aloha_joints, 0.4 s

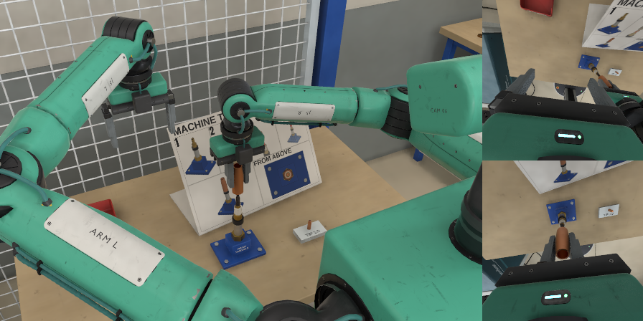R joints 84 6 -79 83 -97 100 -105, 584 73 243, -1 -1 -100, 0 -100 1, 26. L joints 110 41 -96 85 -76 98 -136, 649 258 384, 0 0 -100, 0 -100 0, 110. Torso joints 723. Base. Camera -156 415 938, 71 -34 -62, -43 -90 0
[1.920, 0.714, -1.681, 1.482, -1.321, 1.712, -2.370, 1.00, 1.469, 0.113, -1.378, 1.448, -1.694, 1.745, -1.824, 0.24, 0.723, 0.000, 0.000, 0.000]

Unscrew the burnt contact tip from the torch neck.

[1.918, 0.711, -1.680, 1.485, -1.320, 1.710, -2.373, 0.64, 1.465, 0.179, -1.374, 1.504, -1.687, 1.747, -1.835, 0.01, 0.723, 0.000, 0.000, 0.000]
